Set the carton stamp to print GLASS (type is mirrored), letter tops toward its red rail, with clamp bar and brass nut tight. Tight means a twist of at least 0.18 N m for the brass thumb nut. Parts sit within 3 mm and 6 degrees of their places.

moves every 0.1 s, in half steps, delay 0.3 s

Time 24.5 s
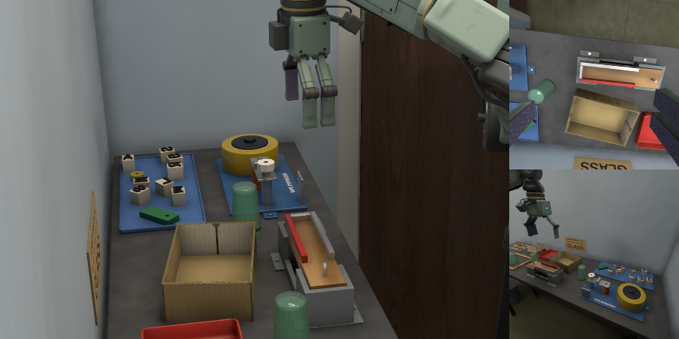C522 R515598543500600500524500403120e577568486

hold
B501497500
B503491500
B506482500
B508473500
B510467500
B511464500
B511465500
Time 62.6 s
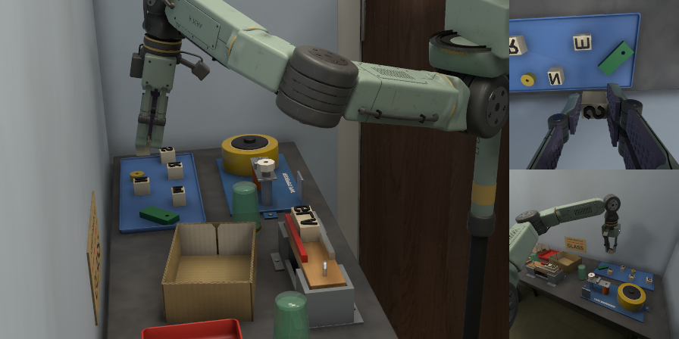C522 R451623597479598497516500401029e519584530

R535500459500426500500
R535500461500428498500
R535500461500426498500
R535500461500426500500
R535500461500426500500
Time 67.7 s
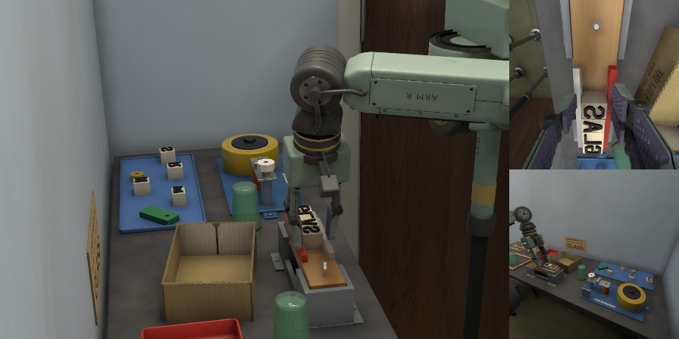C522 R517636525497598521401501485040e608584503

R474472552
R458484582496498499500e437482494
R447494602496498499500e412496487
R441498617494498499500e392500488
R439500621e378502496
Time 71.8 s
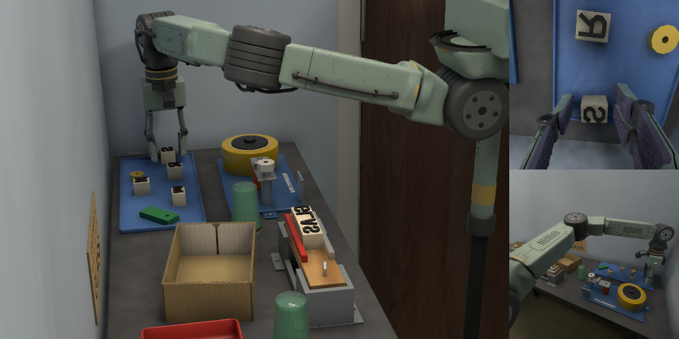C522 R451652654500600500403500476046e498586577

hold
hold
hold
R500498500
R500484500
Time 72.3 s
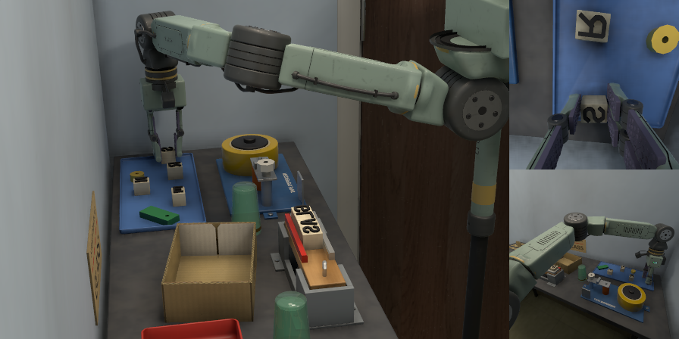C522 R451652654500600500403500476029e498586577

R500468500500500500490
R500450500
R500440500
R500452500
R500470500
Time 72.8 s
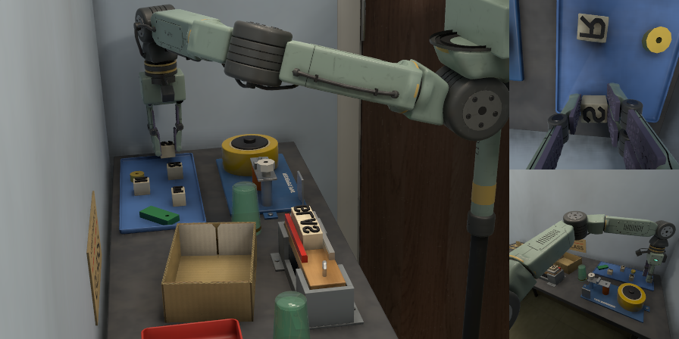C522 R451648654500600500403500476029e499585577

R500486500
hold
R500500500
hold
R500498500
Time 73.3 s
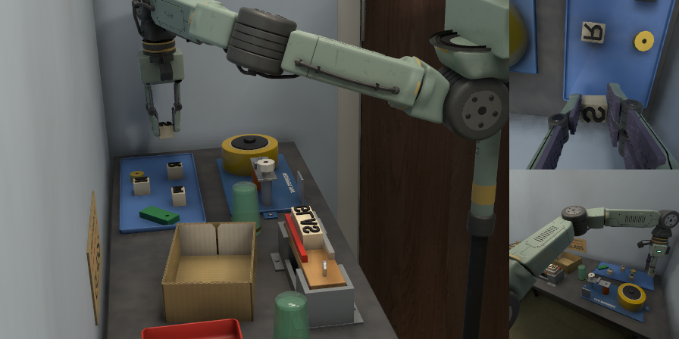C522 R451639654500600500403500476029e500580578

R500488500
R501472496
R506452485
R514436472500502500500
R528440448
R538456422500502500500
R548476401500502498500
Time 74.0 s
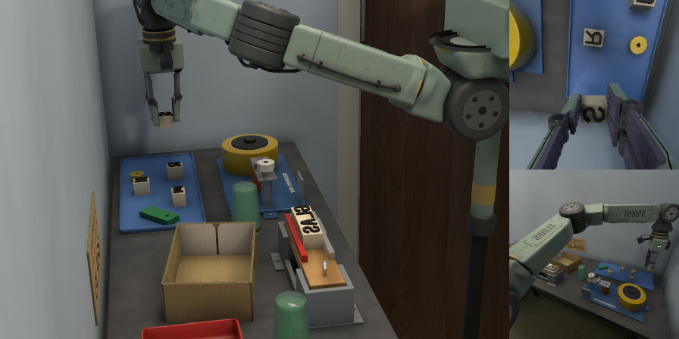C522 R452631652500600500403500476029e501577577

R556492388500502498500e537508382
R559500383500502498500e541524378
R557502382500502498500e554514388
R559500381e569504394
R559500383500504498500e576506401
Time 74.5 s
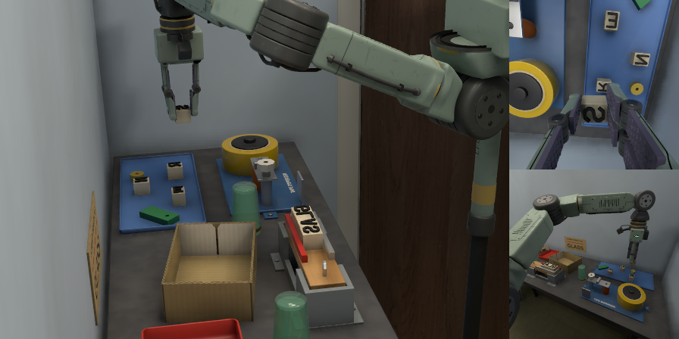C522 R464623628499600501402499478029e510571555

R557500382e582512405
R557502382e587518412
R559502383499502496500
R561502379e608510428
R559500381500502498500e615510437
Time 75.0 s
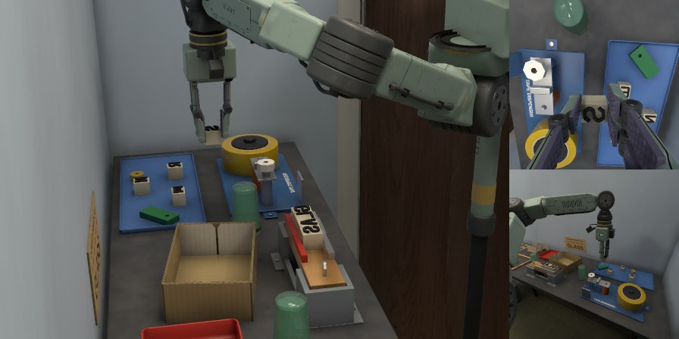C522 R479623597499600501402499481029e529574526

R559500381e614522443
R557500384498504498500
R559502379
R559502381e617524473
R557500382500502500500e623504488
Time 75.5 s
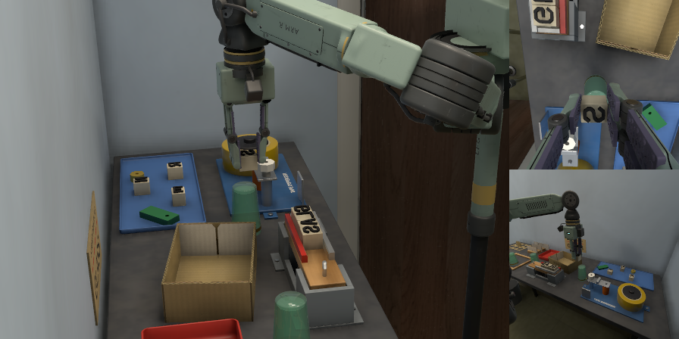C522 R495623565500600501402500482029e558578507

R554500388e613492501
R553502392500502498500e599502503
R546510407e584498509
R537518427498502500500e566496512
R524528453498502500500e541506507
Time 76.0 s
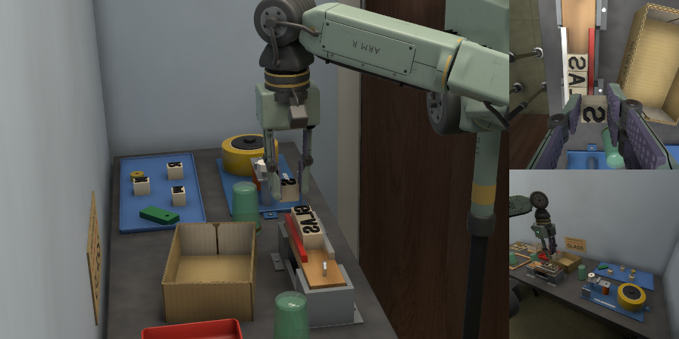C522 R510623534500600501401500484029e589582501

R513536472e522518499
R505540489e505522495
R502536498e503518496
R500532502
R498526500
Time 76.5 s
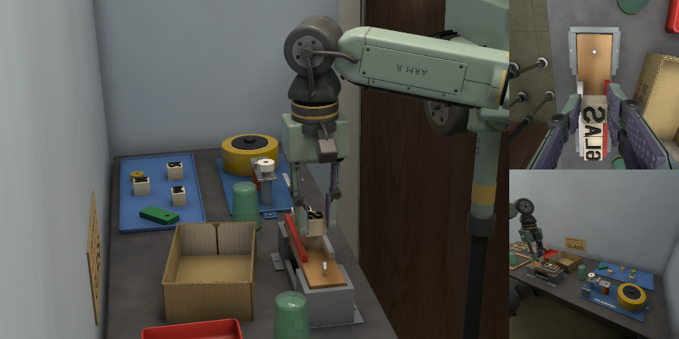C522 R517630520500600500401500486029e604584502

R498520502
R499512504
R501504504
R500502502
hold
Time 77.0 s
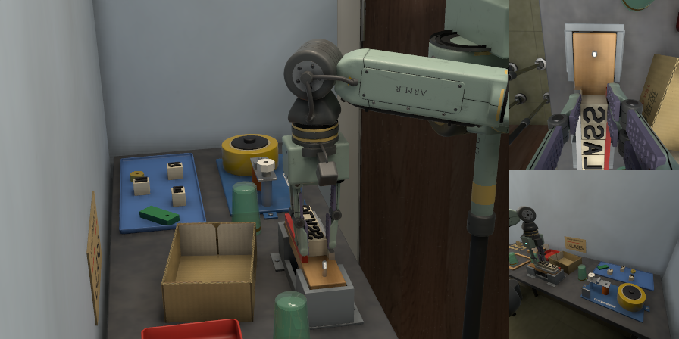C522 R517637520500600500401500486029e605588501

hold
R500500500500500500510
R500500500500500500507
hold
hold
R500498500
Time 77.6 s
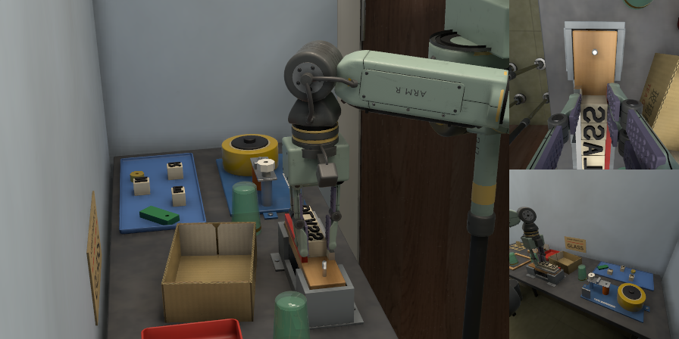C522 R517637520500600500401500486029e605588501

R500488500
R498476502
R493466507500506500500
R484464516500514500500
R466470535498530500500
